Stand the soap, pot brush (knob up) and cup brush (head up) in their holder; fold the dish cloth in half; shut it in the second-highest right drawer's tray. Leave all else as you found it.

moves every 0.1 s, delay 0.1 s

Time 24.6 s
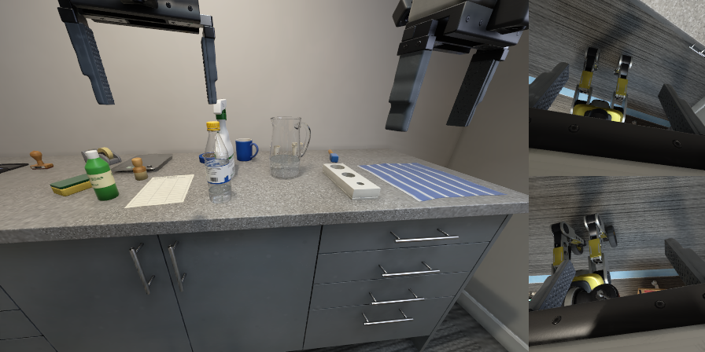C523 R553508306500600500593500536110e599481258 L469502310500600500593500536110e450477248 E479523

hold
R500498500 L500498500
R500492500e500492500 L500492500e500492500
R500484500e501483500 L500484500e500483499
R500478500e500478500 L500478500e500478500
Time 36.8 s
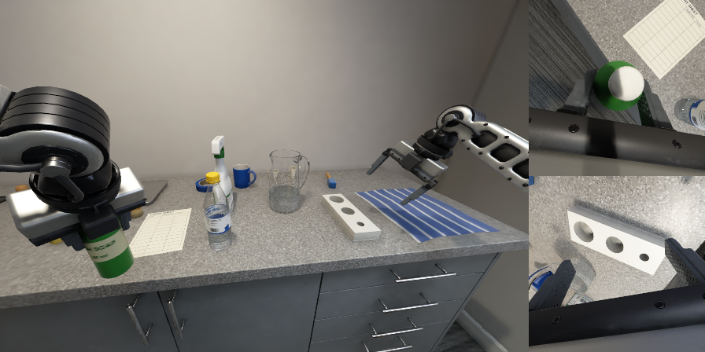C523 R587563372469590531544542421110e614544290 L433553308456583535563500578048e408486239 E479523

R464517535500509496500e475506532
R465511531502507495500e475503529
R467506527503506495500e478501522
R471502522503505496500e480500518
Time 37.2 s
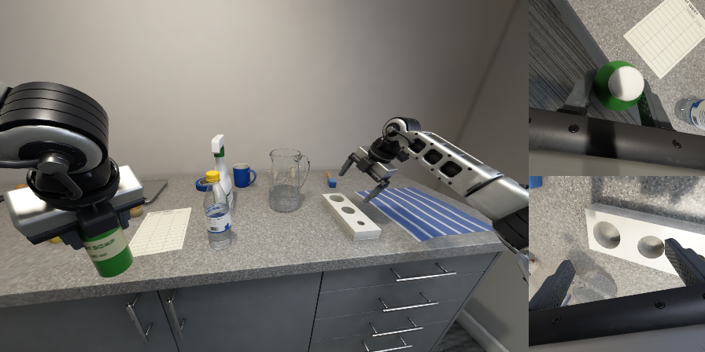C523 R571568385479591535538541417110e603545303 L433552307456583535563500578048e408486239 E479523

R477499517503503496500e483498515
R483499513503502497500e488497510
R490499508
R496499503501501499500
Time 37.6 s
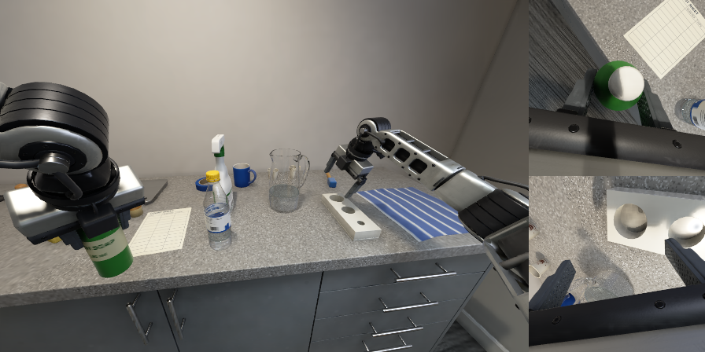C523 R564568391484591539536542417110e598545308 L433552307456583535563500578048e408486239 E479523

hold
hold
hold
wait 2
B499500497
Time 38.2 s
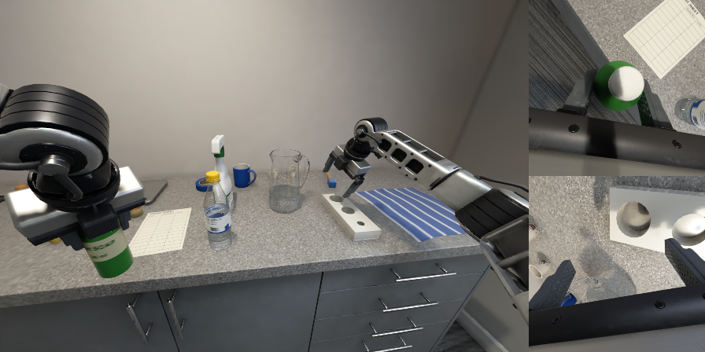C523 R563568391485591539536542417110e597545308 L433552307456583535563500578048e408486239 E479523

B496500488
B493500477
R502500499 L501499500500500500500 B490500465
B487501454
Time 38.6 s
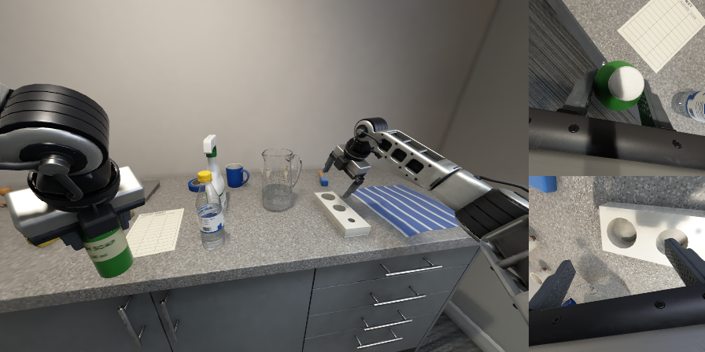C523 R564568391485591539536542417110e598545308 L433553308456583535563500578048e408486239 E479523

L501499500 B485501445
R501499499 B483501437
L501499500 B481501431
B479501426
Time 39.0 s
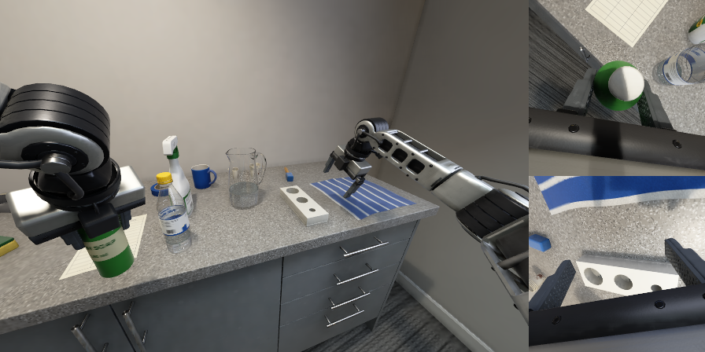C523 R564568391485591539536542417110e595545311 L433553308456583535563500578048e407486238 E479523

B478501423
R501500499 B478502422
B478502423
B479502426
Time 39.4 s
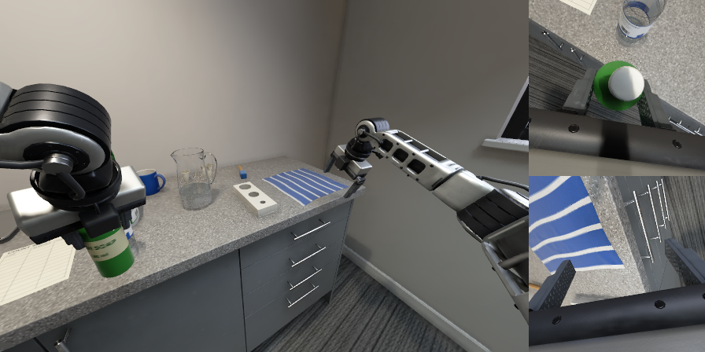C523 R564568391485591539536542417110e595545311 L433552308456583535563500578048e407486238 E479523

B481501430
B482501436
R499500501 B484501444
B487501453
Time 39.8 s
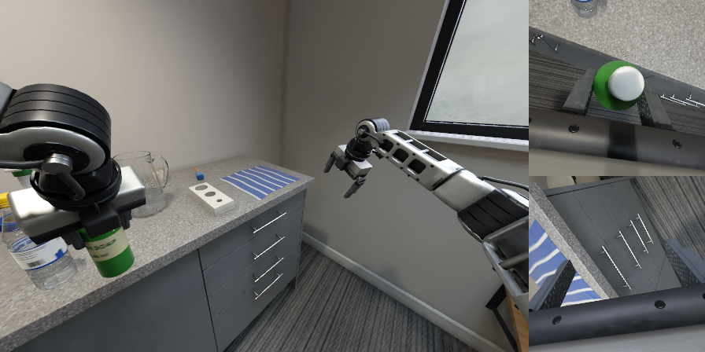C523 R564568391485591539536542417110e598545307 L433552308456583535563500578048e408486240 E479523

B490500463
R498501501 B493500474
B496500485
R498500500 L498500499
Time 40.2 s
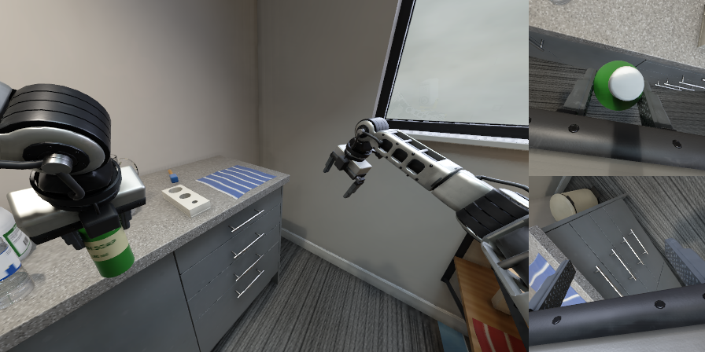C523 R564568391485591539536542417110e597545308 L433552308456583535563500578048e408486240 E479523

hold
hold
L501499500
hold
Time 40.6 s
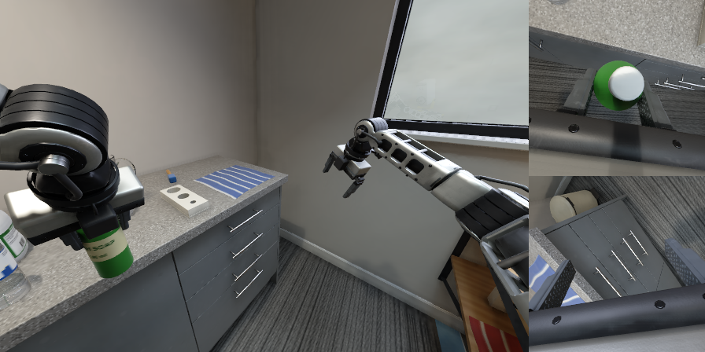C523 R563568391485591539536542417110e597545308 L433553307456583535563500578048e408486239 E479523

hold
hold
B502500500
B510500500
B522500500
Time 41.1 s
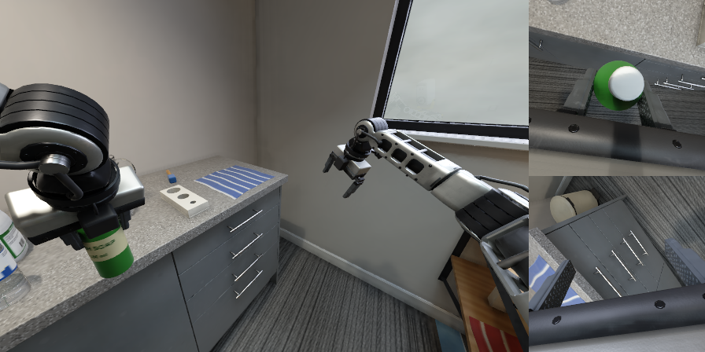C523 R563568392485591540536542417110e597545308 L433552308456583536563500578048e408486240 E479523

B534500500
B545500500
B553500500
B559500500
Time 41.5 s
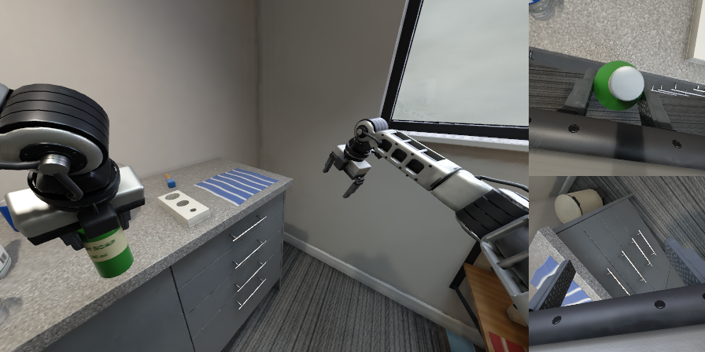C523 R563568391485591540536542417110e597545308 L433552308456583535563500578048e408486240 E479523

B563500500
B565500500
B564500500
B561500500
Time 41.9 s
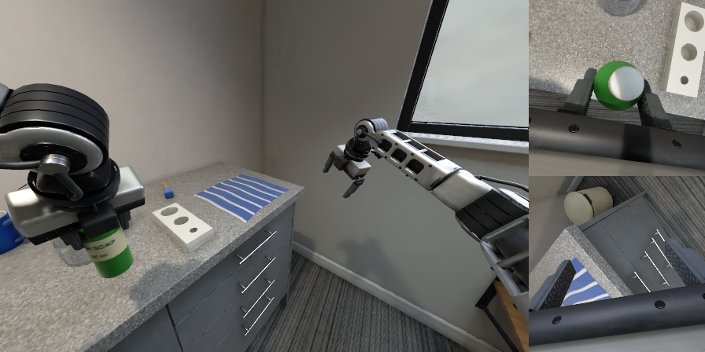C523 R564568391485591539536542417110e598545308 L433553307456583535563500578048e408486239 E479523

B555500500
B547500500
B537500500
B526500500
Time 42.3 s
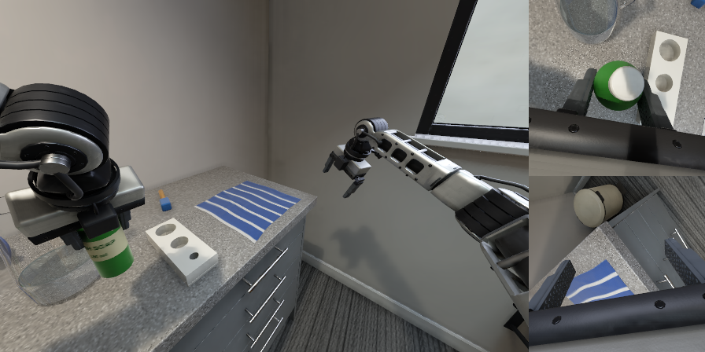C523 R564568391485591539536542417110e598545307 L433553307456583535563500578048e408486239 E479523

B515500500
hold
hold
hold
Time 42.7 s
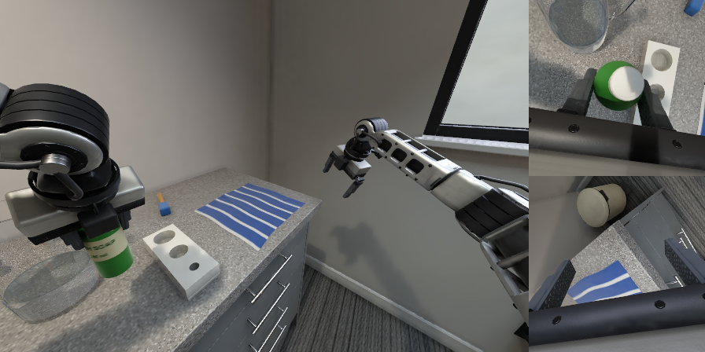C523 R563568391485591539536542417110e597545308 L433552308456583535563500578048e408486240 E479523

hold
hold
hold
hold
L500502511500498500500
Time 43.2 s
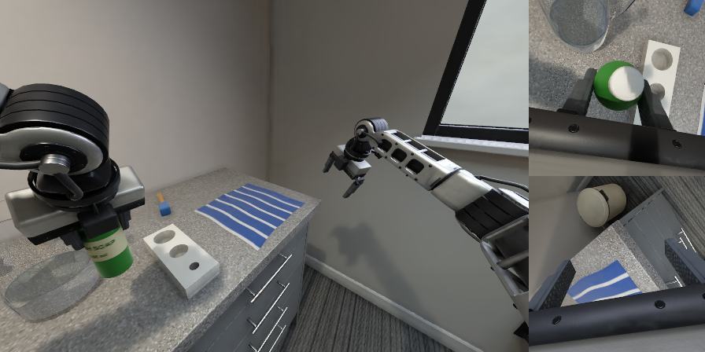C523 R563568391485591539536542417110e597545308 L433552308456583535563500578048e408486239 E479523

L500505523500495500500
L500508533500493500500
L499508539500492500500
L499509542500492500500
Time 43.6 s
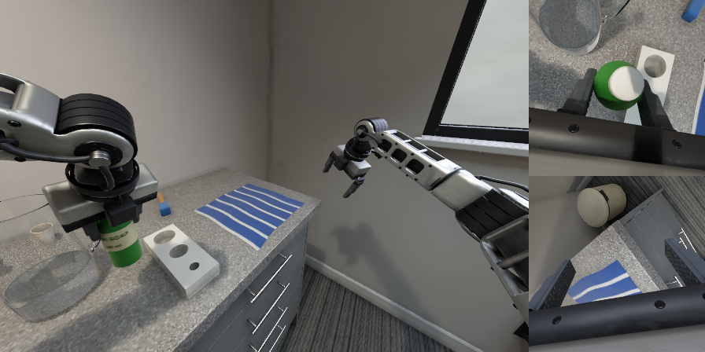C523 R564568391485591539536542417110e597545308 L433555318454583531556500583048e414490251 E479523

L499509543501492500500
L500509540501492501500
L500507535500493501500
L500505527500495500500
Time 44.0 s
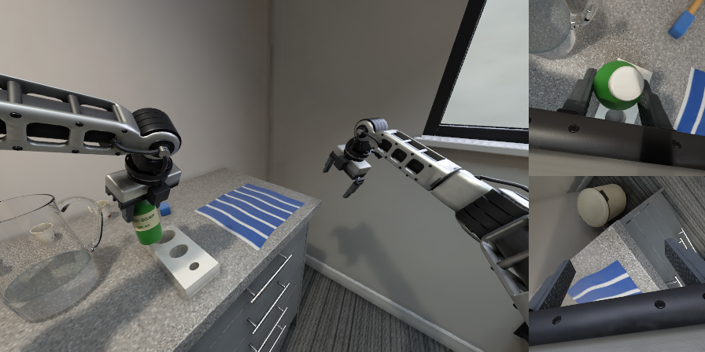C523 R564568391485591539536542417110e598545308 L432559336450583525545501589048e424498264 E479523

L500503519501496500500
L500502510
hold
L500499500
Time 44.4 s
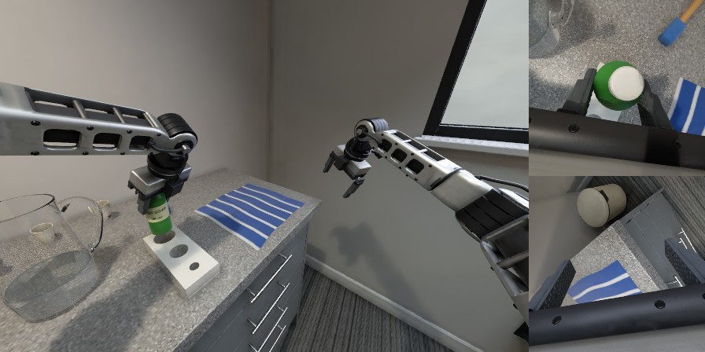C523 R564568391485591539536542417110e597545308 L432561343448583523541500591048e427502268 E479523

hold
hold
hold
L500501500
L500503500
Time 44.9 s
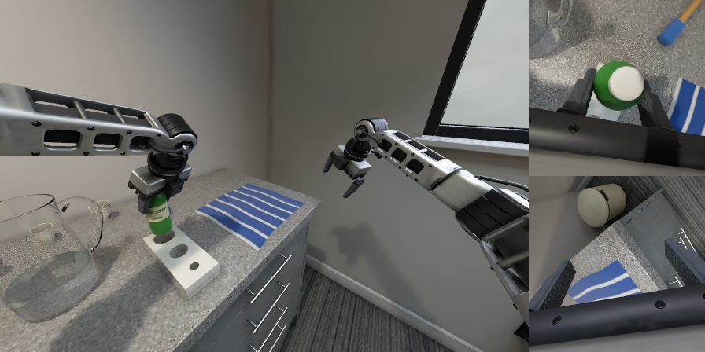C523 R564568391485591539536542417110e597545308 L432561343449583523541500591048e427502268 E479523

L500505500
L500505500e502500501
L500505500e502500501
L501505500e501501501
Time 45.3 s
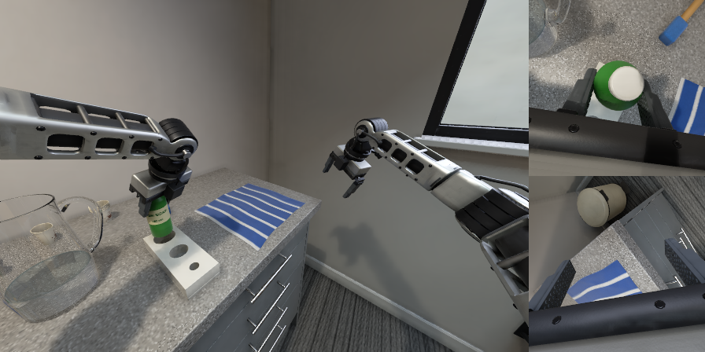C523 R563568391485591539536542417110e597545308 L432563343448583523541500591048e427502268 E479523

L501506500e500502501
L500505500e500502501
L500505499e500501501
L500505499
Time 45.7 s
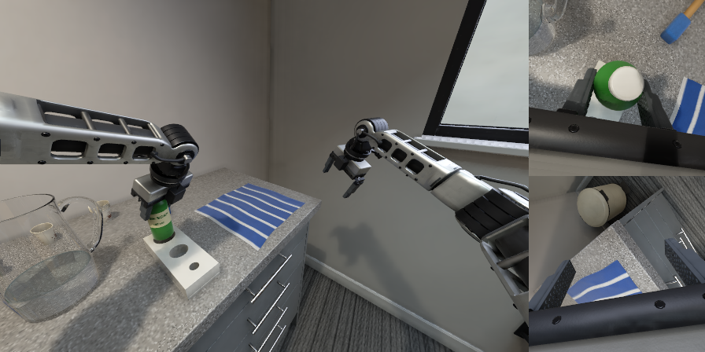C523 R564568391485591539536542417110e597545308 L432566343449583523541500591048e427503269 E479523

L500505500
L500505500
L500505500
L500505500
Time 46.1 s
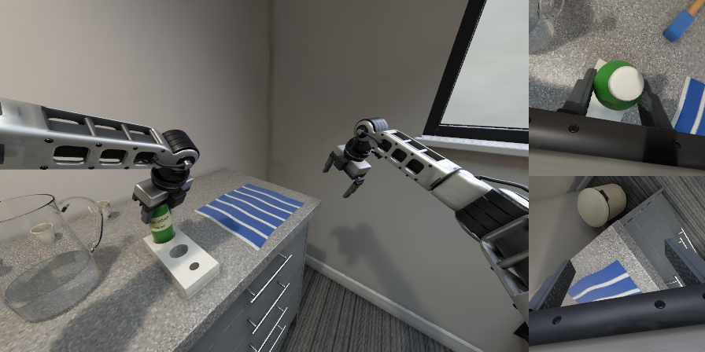C523 R563568391485591539536542417110e597545308 L432568343449583523541500591048e427504269 E479523

L500506500
L500506500
L500505500
L500505500
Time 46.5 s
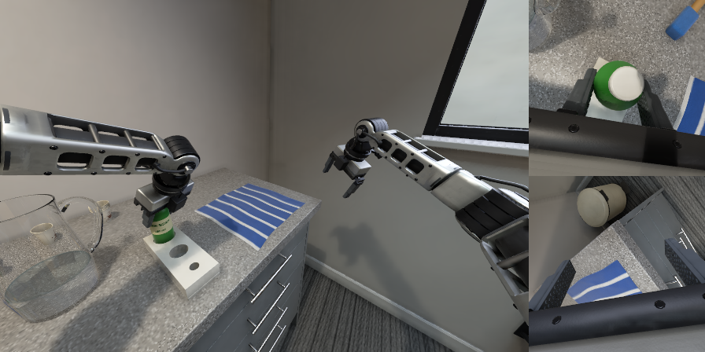C523 R563568391485591539536542417110e597545308 L432571343449583523541500591048e427505270 E479523

L500505500
L500505500
L500504500
hold
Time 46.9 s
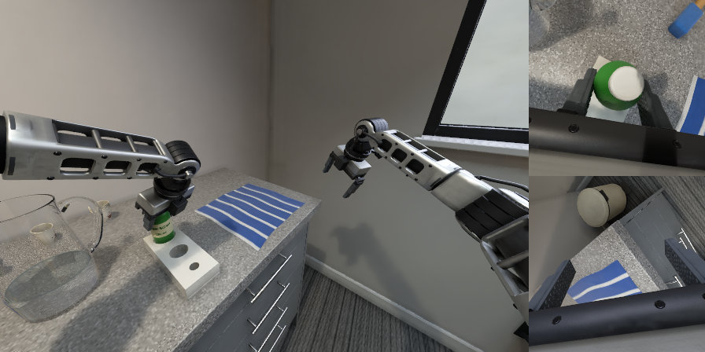C523 R564568391485591539536542417110e597545308 L432573343449583523541500591048e427506270 E479523

hold
hold
L500500500500500500526
hold
hold
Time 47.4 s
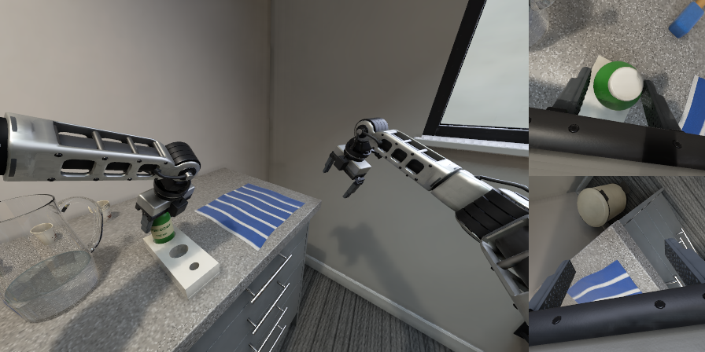C523 R564568391485591539536542417110e597545308 L432573343449583523541500591074e427506271 E479523

hold
R500500501500503501494 L503495499
R499500503500509504500 L510485496
R499499506500516508491 L517473493
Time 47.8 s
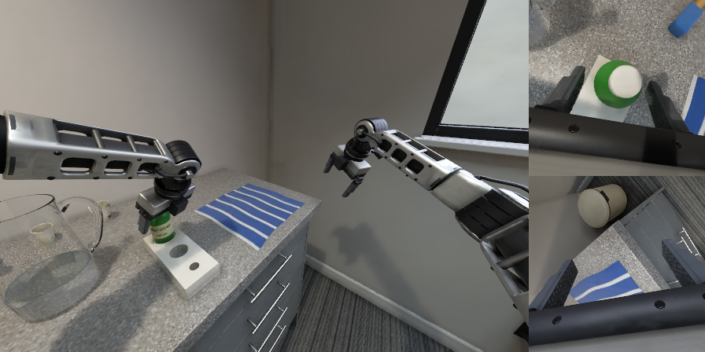C523 R563568392485590540530543415104e597545308 L434571342449583523541500591074e428504270 E479523

R499499508500521511500 L520464490
R499499509500524512491 L515457491500500500497
R499499509499525512500 L504453494500500500497
R498498509499526513491 L490452498
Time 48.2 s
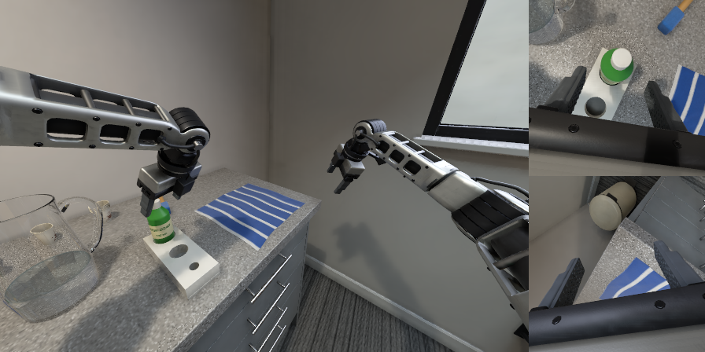C523 R563568396484588545492544411086e596546309 L439553339449583523541500591071e430497266 E479523

R498499510500526514500 L479454500
R498499510500525514491 L470458501499501500496
R499499509500524514500 L463465502e489492488
R499499509500524515491 L456473502e486495489
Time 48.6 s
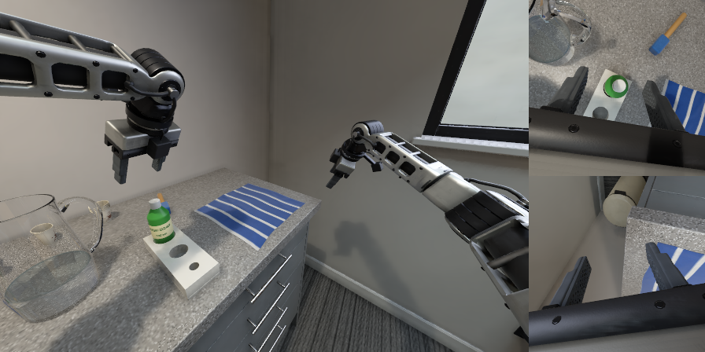C523 R562567400484585550451537421068e595547309 L428535339449583523542501591067e426492261 E479523

R499499510499525515500 L452479502501500500500e483499491
R498499510499525516495 L450486502500501500496
R498498509500524516500 L449492503500501500500
R499499509500523516500 L448494503
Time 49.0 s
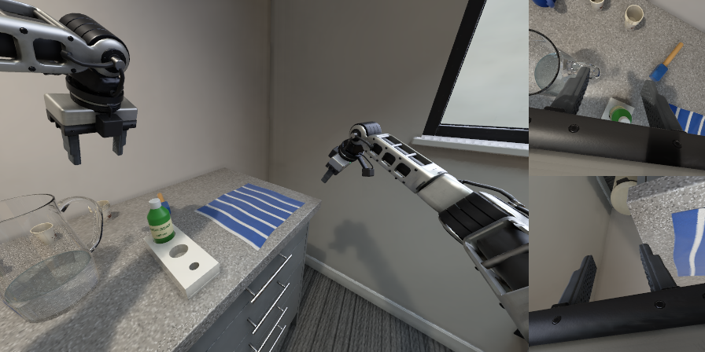C523 R562567404484582555418520446054e593548310 L406528340450583524543500590063e419493257 E479523

R499499508499521515500 L448494502
R499499507499518513500 L450494502
R499499506500514510500 L455492502500501500500
R499500504500509506500 L463491501
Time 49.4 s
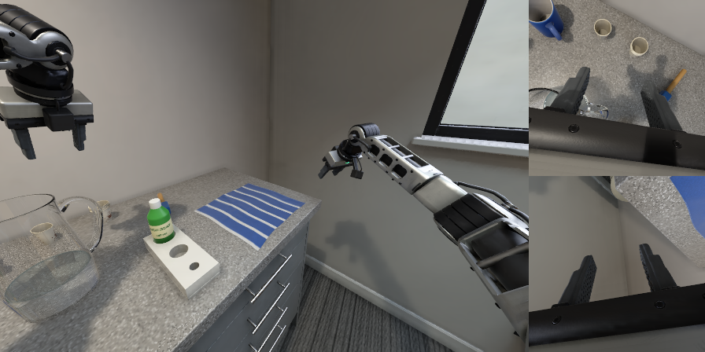C523 R561566407484579559405502470054e592549311 L385525341450583524543500590063e414497258 E479523

R500500501500504503500 L472492501
L482495501
L493498501
hold
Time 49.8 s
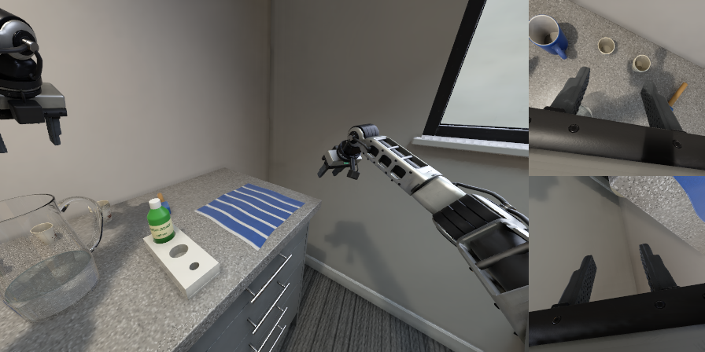C523 R561566407483579559404500474054e592549311 L376523341450583524544500590063e414500260 E479523

L500499500
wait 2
L500500500 B499500502
B499500509
B500500521
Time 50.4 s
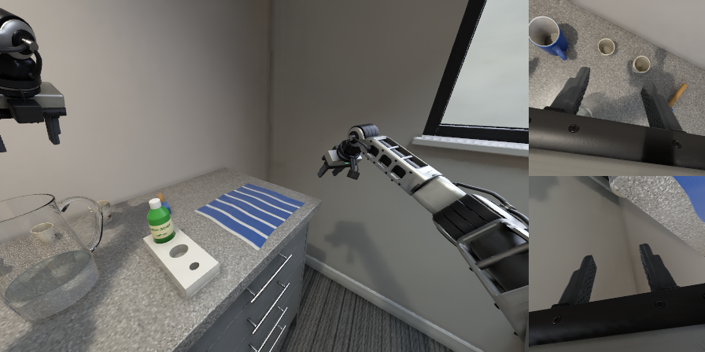C523 R561566407483579559404500473054e591549311 L376522341450583524544500590063e414500260 E479523

R498500501 B500500533
L498501500 B500500543
L498500499 B500500552
R499499500 B500500561
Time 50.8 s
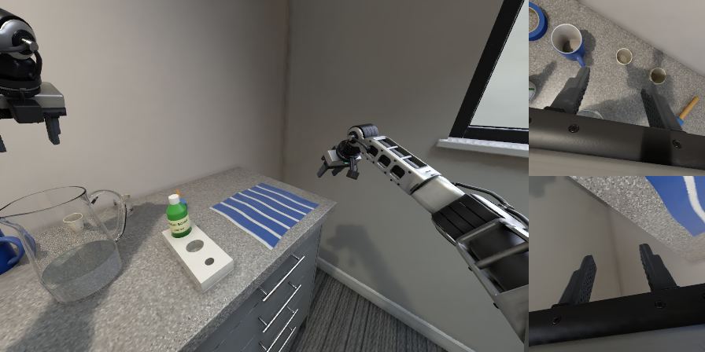C523 R561566408483579559404500473054e589549313 L376522341450583524544500590063e413500258 E479523

L499500499 B499500568
B499500573
B499500576
R500500500 B500500578
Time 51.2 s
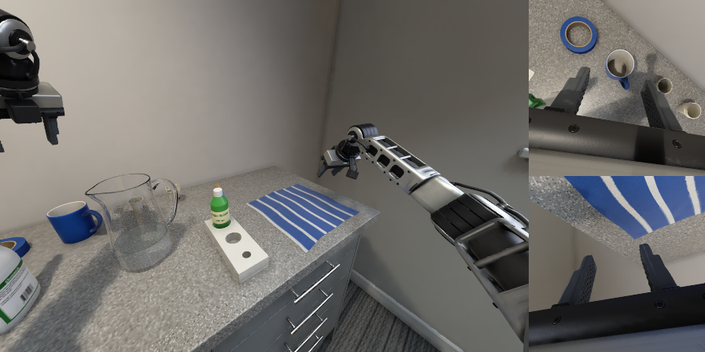C523 R560566408483579559404500473054e588549314 L376522341450583524544500590063e412500257 E479523

B500500578
B499500576
B499500572
B500500567
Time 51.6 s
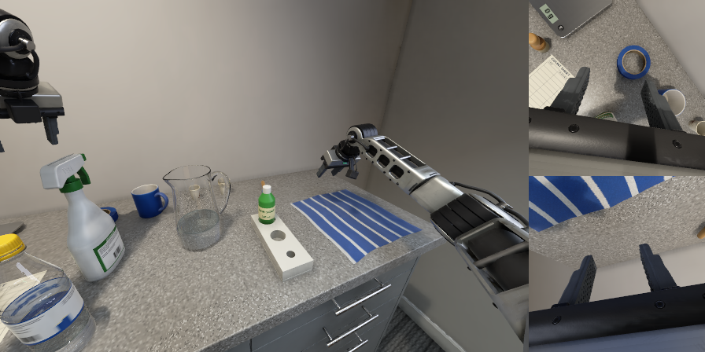C523 R560566408484579559404500473054e589549314 L376522341450583524544500590063e413500257 E479523

B500500561
B499500553
R501500499 B499500543
L501500500 B500500532
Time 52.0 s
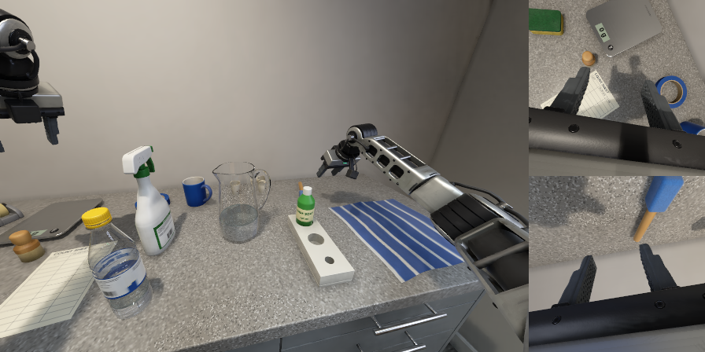C523 R560566408484579559404500473054e590549313 L376522341450583524544500590063e413500258 E479523

B500500521
R501500500 L501500502 B500500510
R502500499 L502499501
hold
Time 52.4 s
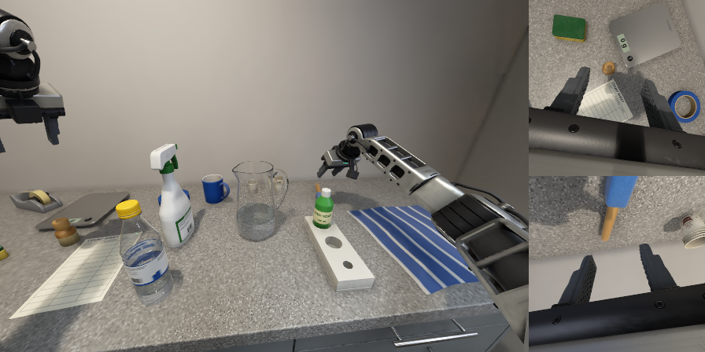C523 R561566407484579559404500474054e592549311 L376522341450583524544500590063e414500260 E479523

hold
hold
R500506499500504500500 L500500500
R500512498500508500500
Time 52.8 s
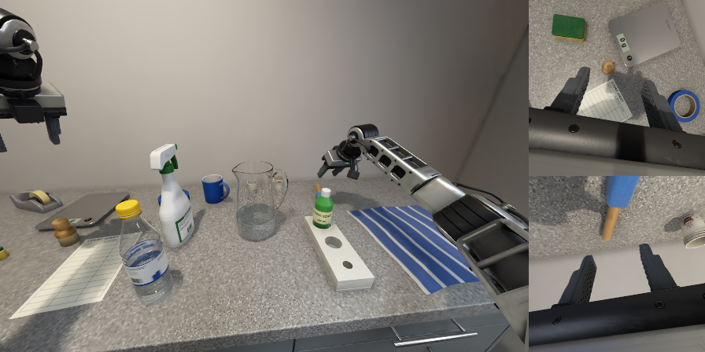C523 R561566407484579560403500474054e592550311 L376522341450583524544500590063e414500260 E479523

R500516498500511500500
R499517498500512500500
R499515498500510500500
R499511499500507500500
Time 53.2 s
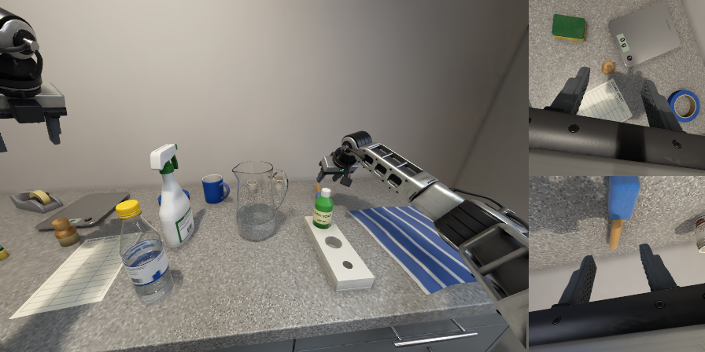C523 R561573406494579561400500490054e592553310 L376522341450583524544500590063e414500260 E479523

R500506499500504500500
hold
hold
hold
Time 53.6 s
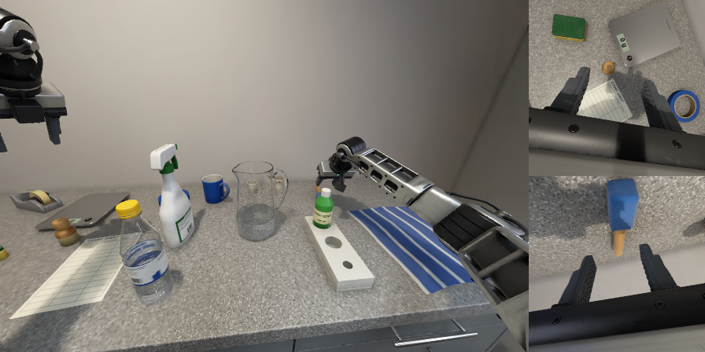C523 R561576406497579562400500495054e592553310 L376522341450583524544500590063e414500260 E479523

R499507509
R497515518
R496522522
R498524522500500499500
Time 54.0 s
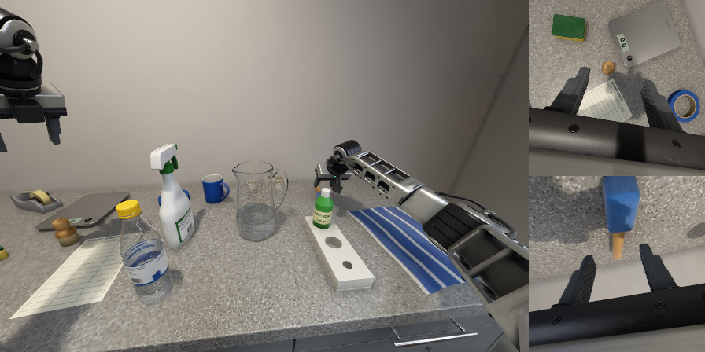C523 R560581412497579561400500495054e587554313 L376522341450583524544500590063e414500260 E479523

R499524520
R499521517
R499515512
R500509507
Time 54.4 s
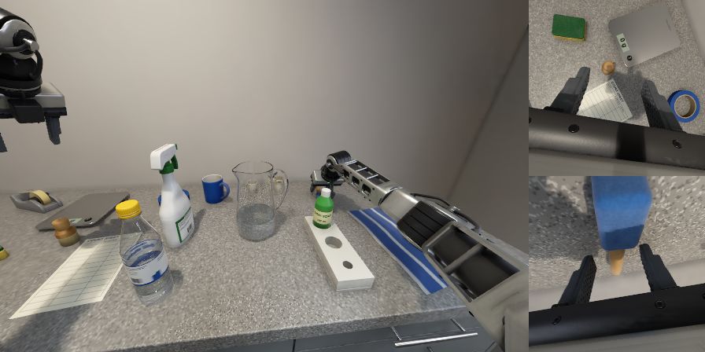C523 R559590420497579561400500495054e578556316 L376522341450583524544500590063e414500260 E479523

R501505503
hold
hold
R499500500500500500460
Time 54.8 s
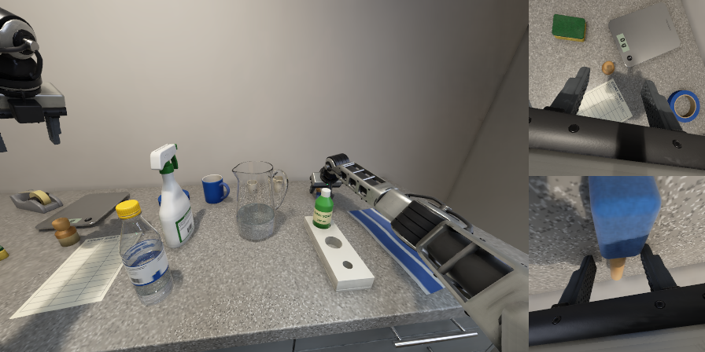C523 R559591420497579561400501495054e577556317 L376522341450583524544500590063e414500260 E479523

R500500500500500500460
R500499500500500500464
hold
hold
R500500500
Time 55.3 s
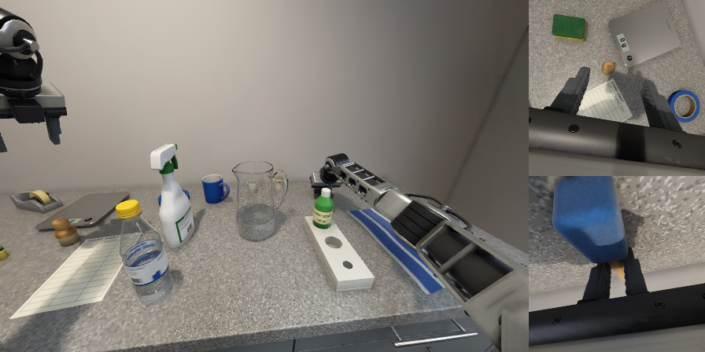C523 R559591420497579561400501495016e577556317 L376522341450583524544500590063e414500260 E479523

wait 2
R499486500 L498514501
R498472499500499500500 L496530502
R494461495501493498500 L493543503500499500500
R490458490502486495500 L492549504
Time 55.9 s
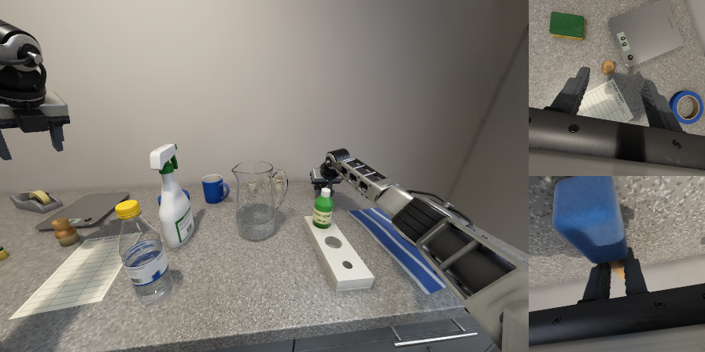C523 R559583420497579561400501493016e579552317 L375531342450583524544500590063e409502259 E479523

R485457485504481492500 L492553505500499500500
R481458482506477491500 L492554505
R479460480506475490500 L493551504500499500500
R478461479507475489500 L494546503e490522503
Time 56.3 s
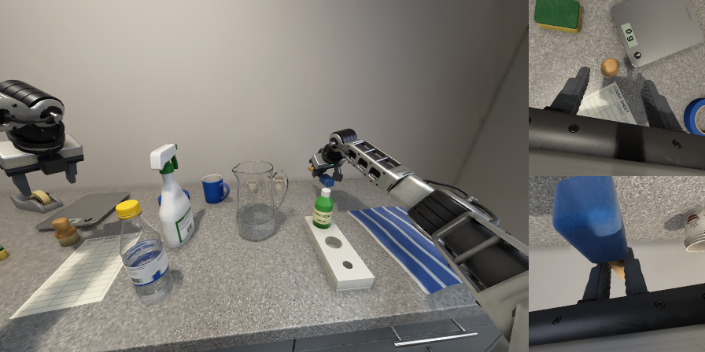C523 R552565413487575565408515465016e586548315 L372554344449583523542501591063e404511259 E479523

R477461478508475489500 L495536503
R477463476508476489500 L496526502
R477464475508476489500 L498512501
R477466474508476489500 L500504500
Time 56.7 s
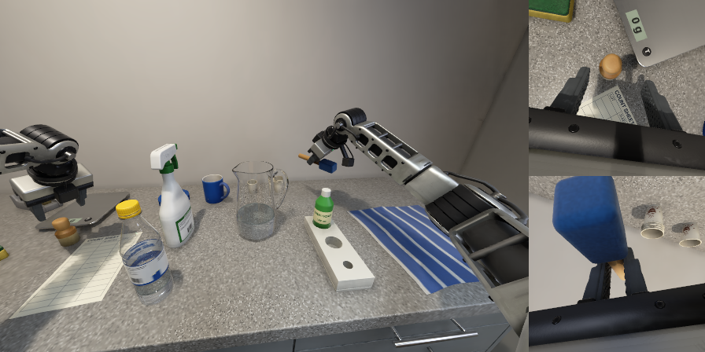C523 R542548403475570567430535437016e590544313 L370568345449583523542500591063e402517260 E479523

R476467473509477489500
R475468472510477488500
R474469471510477488500
R474470471510478488500
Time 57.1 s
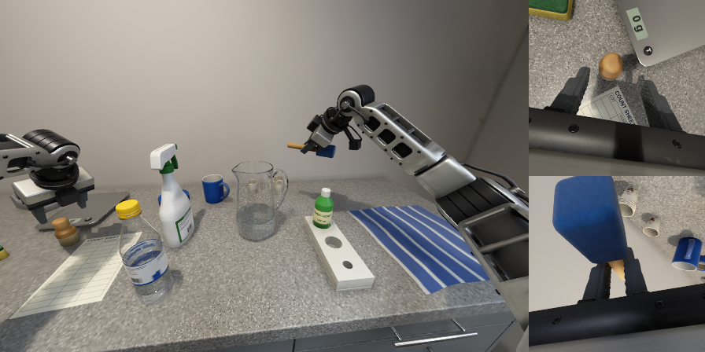C523 R530532389463566565468557424016e591540312 L370568345449583523542500591063e402517261 E479523

R473472471511478488500
R472473471512478488500
R471475470512478488500
R471476469512478488500
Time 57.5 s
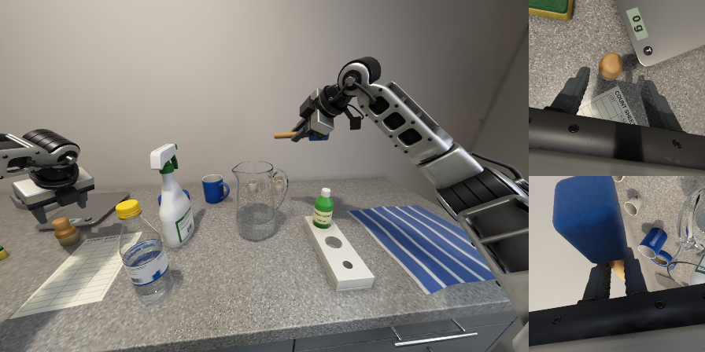C523 R520522378454562563499571430016e588536314 L370568345449583523542500591063e402517261 E479523

R470478470513479488500
R468479470513479488500
R468481470513479488500
R467483470513479488500
